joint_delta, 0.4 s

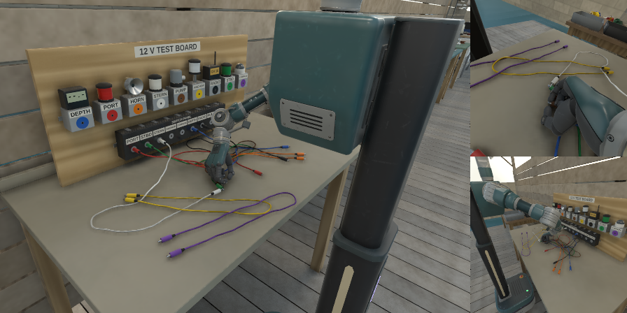R joints 61 44 -101 84 -60 60 109, 375 -115 2, -38 -5 -92, -16 99 1, 3, tips 18 33 106, 19 60 106, 6 44 74, -10 40 66, -21 39 59. Torso joints 757. Base. Camera -170 574 557, 53 -71 -46, -78 -62 5

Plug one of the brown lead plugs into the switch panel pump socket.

R496491500488500498497515t500492501i498514502m500500500r500500500l500500500 B500500500
